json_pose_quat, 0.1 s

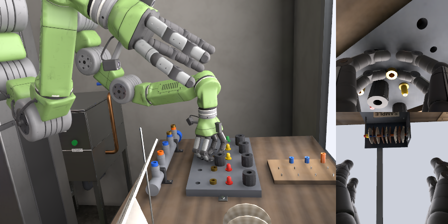R 568 -362 367, 82 0 -57, 0 100 0, 126, tips 18 -74 147, 18 74 147, -18 74 147, -18 -74 147. L 539 75 -2, 0 0 -100, 57 82 0, 7, tips 18 13 131, 18 -10 131, -18 -17 131, -18 17 131. Base. Camera 613 -794 409, -22 94 -26, 97 20 -10
{"right": {"position": [0.568, -0.362, 0.367], "rotation": [0.462, 0.000, 0.887, -0.001], "gripper": 0.126, "thumb": [0.018, -0.074, 0.147], "index": [0.018, 0.074, 0.147], "middle": [-0.018, 0.074, 0.147], "ring": [-0.018, -0.074, 0.147]}, "left": {"position": [0.539, 0.075, -0.002], "rotation": [0.001, 0.296, 0.955, 0.000], "gripper": 0.007, "thumb": [0.018, 0.013, 0.131], "index": [0.018, -0.010, 0.131], "middle": [-0.018, -0.017, 0.131], "ring": [-0.018, 0.017, 0.131]}, "base": [0.000, 0.000, 0.000]}

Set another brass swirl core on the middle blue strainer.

{"left": {"position": [0.539, 0.075, -0.003], "rotation": [0.000, 0.296, 0.955, 0.000], "gripper": 0.000, "thumb": [0.018, 0.009, 0.131], "index": [0.018, -0.005, 0.131]}}
